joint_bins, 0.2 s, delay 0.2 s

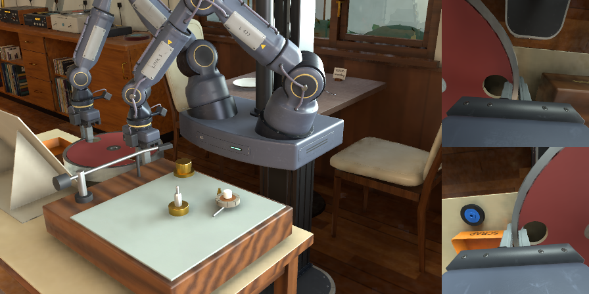R joints 20 32 -19 110 -14 28 -23, 367 -417 43, 0 0 -100, 0 100 0, 11. L joints -52 65 -10 93 -6 38 52, 365 -130 42, -1 0 -100, 0 100 0, 11. Torso joints 524. Base. Camera 1108 873 593, -68 -64 -37, -68 74 -3

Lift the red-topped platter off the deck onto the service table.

130 132 128 127 128 124 128 0 129 132 128 127 128 125 128 0 128 128 128 128
